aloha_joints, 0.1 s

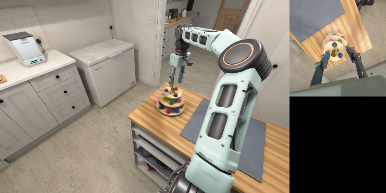R joints -129 -49 -122 67 -41 83 158, 583 -227 1140, 0 -2 -100, -38 92 -2, 65. Torso joints 437. Base. Camera 2 114 1582, 74 -18 -65, -24 -97 0
[-2.251, -0.859, -2.133, 1.164, -0.718, 1.456, 2.762, 0.47, 0.437, 0.000, 0.000, 0.000]

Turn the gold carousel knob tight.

[-2.133, -0.754, -2.077, 1.353, -0.659, 1.408, 2.791, 0.76, 0.437, 0.000, 0.000, 0.000]
